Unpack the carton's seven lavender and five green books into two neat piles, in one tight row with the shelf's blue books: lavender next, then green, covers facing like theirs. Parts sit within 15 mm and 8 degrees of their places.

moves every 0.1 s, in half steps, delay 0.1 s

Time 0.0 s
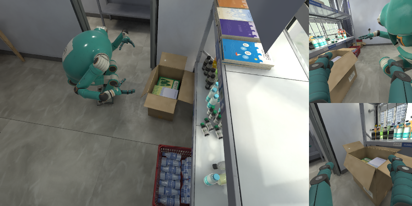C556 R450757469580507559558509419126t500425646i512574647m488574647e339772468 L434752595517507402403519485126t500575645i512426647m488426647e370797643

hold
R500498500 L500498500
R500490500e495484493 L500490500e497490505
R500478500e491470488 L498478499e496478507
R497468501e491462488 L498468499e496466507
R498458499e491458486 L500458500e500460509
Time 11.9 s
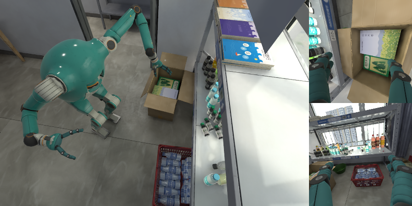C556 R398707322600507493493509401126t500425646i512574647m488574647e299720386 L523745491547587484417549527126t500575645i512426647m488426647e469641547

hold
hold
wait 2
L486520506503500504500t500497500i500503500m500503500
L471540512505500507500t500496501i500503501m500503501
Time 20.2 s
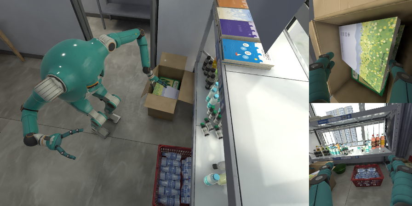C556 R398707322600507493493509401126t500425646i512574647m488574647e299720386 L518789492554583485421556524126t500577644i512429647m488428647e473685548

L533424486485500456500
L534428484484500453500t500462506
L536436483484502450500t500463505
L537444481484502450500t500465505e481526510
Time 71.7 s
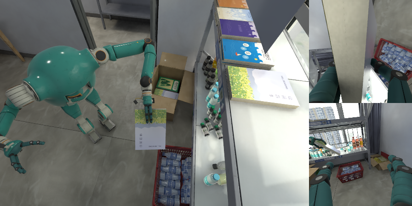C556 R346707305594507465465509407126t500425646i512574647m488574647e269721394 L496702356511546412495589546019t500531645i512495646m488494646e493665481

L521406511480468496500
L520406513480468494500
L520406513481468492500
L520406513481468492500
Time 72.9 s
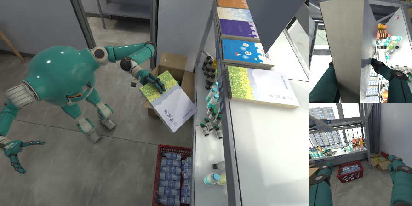C556 R346707305593507465465509407126t500425646i512574647m488574647e269720394 L511643365575510435492600506019t500531645i512495646m488495646e496663469

L517408511488468484500e506478435
L517410511489468483500e500470436
L519410510490468481500e496468439
L519408510492468482500e495466443
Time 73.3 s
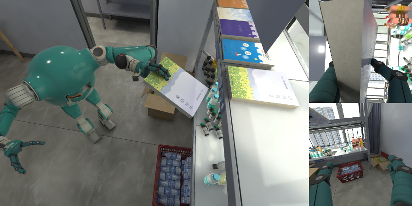C556 R346707305593507465465509407126t500425646i512574647m488574647e269721394 L516624368589497455502600499019t500531645i512495646m488495646e497659454

L519410510492468482500e494466449
L517418511493472483500
L513430509495476484500
L508448507496484486500
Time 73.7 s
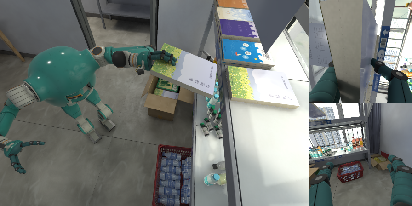C556 R346707305593507465465509407126t500425646i512574647m488574647e268721394 L521606370596486476513599496019t500531645i512495646m488495646e496651443

L505468503499490490500
L504484502
hold
hold
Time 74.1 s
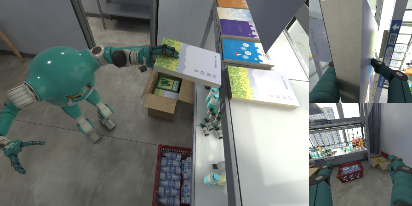C556 R346707305593507465465509407126t500425646i512574647m488574647e268721394 L522601371597482483517598497019t500531645i512495646m488495646e494648439

hold
L499494502500500496500
L504496500
L538502493499500493500
L573508487e507514517
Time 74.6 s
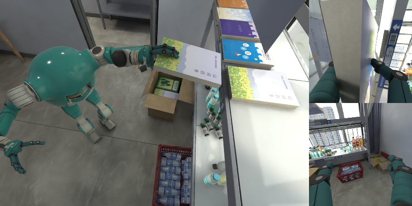C556 R346707305593507465465509407126t500425646i512574647m488574647e269721394 L523600371597482483518598497019t500531645i512495646m488495646e495648439

L590512485499500493500e506514519
L587510486499500490500e505514516
L585512485
L587510486499502493500
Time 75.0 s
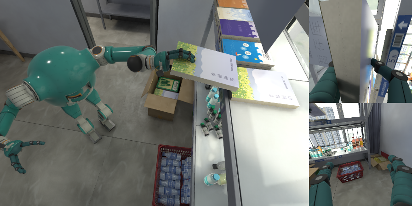C556 R346707305593507465465509407126t500425646i512574647m488574647e269721394 L541603368596479484521598496019t500531645i512495646m488495646e496651442

L585510485499502493500
L580512486
L571516486
L563518488t500472491i500522487m500520488
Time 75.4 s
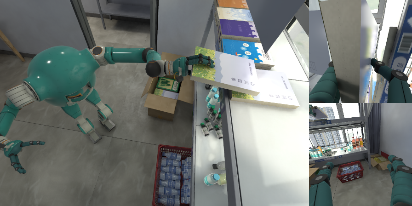C556 R346707305593507465465509407126t500425646i512574647m488574647e269721394 L562608364596477483523597496019t500531645i512495646m488495646e496655439

L555518491e499504486
L548520492501500498500e498500487
L533520493502500501500
L521522495501502503500
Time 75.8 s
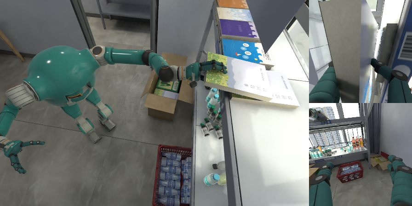C556 R346707305593507465465509407126t500425646i512574647m488574647e269721394 L574613362596478483522598497019t500531645i512495646m488495646e495656436

L511522497500502504500
L504524500500500504500
L500514500501500503500
Lt500470490i500519489m500517491
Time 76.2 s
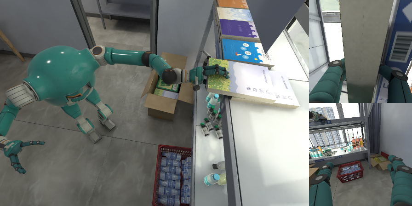C556 R346707305593507465465509407126t500425646i512574647m488574647e269721394 L576618361597481483519598497018t500532645i512496645m488496644e495657437

hold
hold
L500496500499500497500
hold
hold
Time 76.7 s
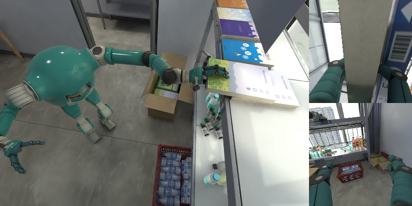C556 R346707305594507465465509407126t500425646i512574647m488574647e269721394 L576618361597481483519598497018t500531645i512496645m488496645e495657436

hold
L500496500499500497500
hold
hold
hold
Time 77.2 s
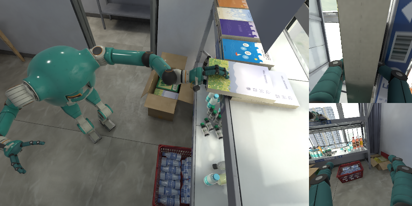C556 R346707305593507465465509407126t500425646i512574647m488574647e269721394 L576618361596480483519598496018t500532645i512496645m488496645e496658436

L500496500499500497500
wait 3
L499500502500500500500t500476493i500516492m500514493
L499502502501500503500t500491498i500506497m500506497
L499506502502500505500t500501500i500499500m500499500
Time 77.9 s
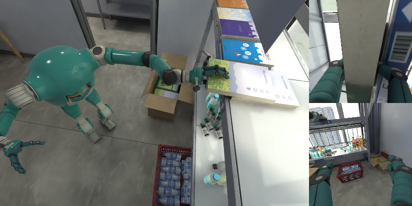C556 R346707305593507465465509407126t500425646i512574647m488574647e269721394 L576618361596480483520598496019t500532645i512496645m488496645e496658436

L499508502502500505500t500502500i500498500m500498500
Lt500503500i500498500m500498500
Lt500504500i500498499m500497499
Lt500511500i500482500m500481500
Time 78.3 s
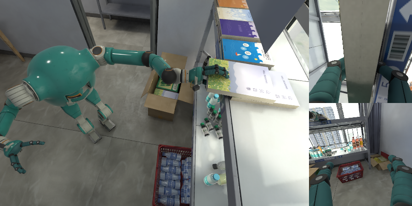C556 R346707305594507465465509407126t500425646i512574647m488574647e269721394 L576619361597483482517599497025t500534645i512492646m488492646e496657437

Lt500515500i500470499m500473500
Lt500515500i500470500m500472501
Lt500516499i500483500m500484500
Lt500516499i500495500m500493500
